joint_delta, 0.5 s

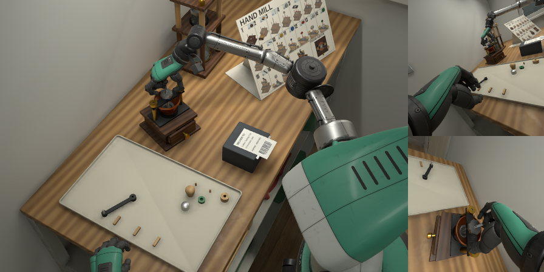R joints 126 65 -103 68 111 -67 -26, 621 -432 1014, 1 -1 -100, 89 45 0, 26, tips 17 18 107, 17 76 108, 6 44 74, -10 40 66, -21 39 60. L joints 66 48 -43 94 115 -57 -35, 564 85 968, 1 -55 -83, -41 76 -51, 16, tips 15 -32 124, 21 -62 125, 4 -62 125, -13 -63 122, -28 -65 109. Torso joints 176. Base. Camera 256 473 2004, 16 -61 -78, -97 -25 -1

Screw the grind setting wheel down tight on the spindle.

R502500502498500497500493t500505499i500495499m500500500r500500500l500500500 L500500500500500500500501t500500500i500500500m500499500r500499500l500501500 B500500500
